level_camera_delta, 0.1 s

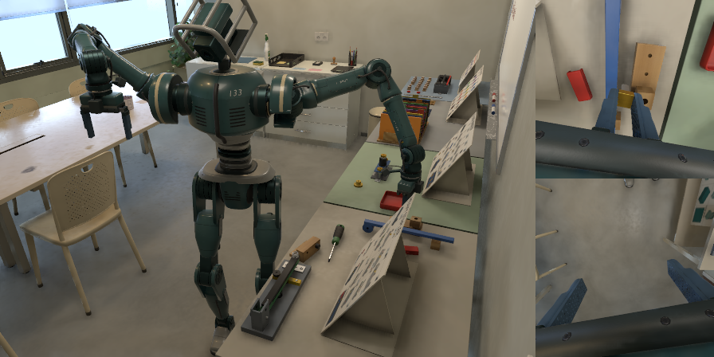R -479 441 1160, 0 100 0, 98 0 -19, 110. L 467 806 1289, 1 100 0, 58 -1 82, 19. Base. Camera 925, -2 46 89, 100 3 0

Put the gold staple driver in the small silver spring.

R500500500 L445493473500521500492 B500500500
